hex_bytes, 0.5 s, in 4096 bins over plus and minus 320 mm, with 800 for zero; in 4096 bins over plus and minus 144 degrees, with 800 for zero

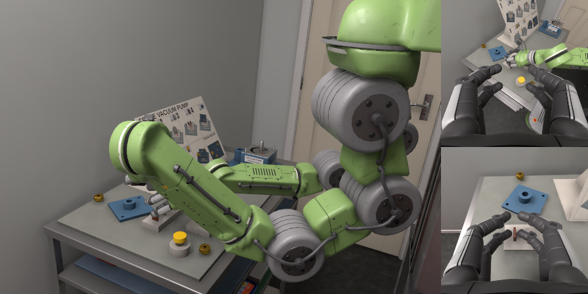R -166 559 948, -73 58 37, 45 0 89, 10, tips 19 -13 147, 18 13 146, -18 13 146, -18 -13 146. L -119 343 715, -6 55 83, 99 -5 10, 43, tips 18 30 146, 18 -30 147, -18 -30 147, -18 30 147. Base. Camera 644, 2 36 93, 100 -5 0

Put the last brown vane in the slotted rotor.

7EA801831800800800FFF8008378008007D37FF8007D17FF80082F7FF800800800800800800A77800800800800800800800800800800800800800800800
